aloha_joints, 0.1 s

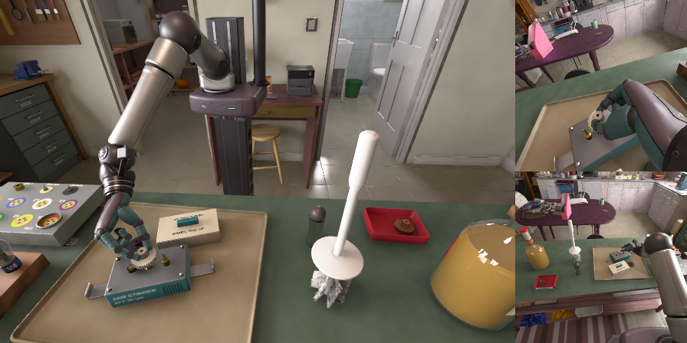R joints -8 69 -24 72 -59 -44 119, 768 77 114, 21 74 -64, 96 -27 0, 5, tips 16 33 124, 16 60 125, 7 45 63, -10 43 56, -22 42 51. Torso joints 767. Base. Camera 1028 398 536, -80 -19 -57, -22 97 -2
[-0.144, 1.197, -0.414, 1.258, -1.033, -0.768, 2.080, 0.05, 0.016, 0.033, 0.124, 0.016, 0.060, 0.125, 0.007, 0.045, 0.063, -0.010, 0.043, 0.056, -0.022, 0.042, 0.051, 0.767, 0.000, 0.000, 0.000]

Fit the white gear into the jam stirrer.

[-0.142, 1.203, -0.412, 1.255, -1.028, -0.768, 2.075, 0.00, 0.017, 0.045, 0.120, 0.017, 0.048, 0.121, 0.007, 0.045, 0.063, -0.010, 0.043, 0.056, -0.022, 0.042, 0.051, 0.767, 0.000, 0.000, 0.000]
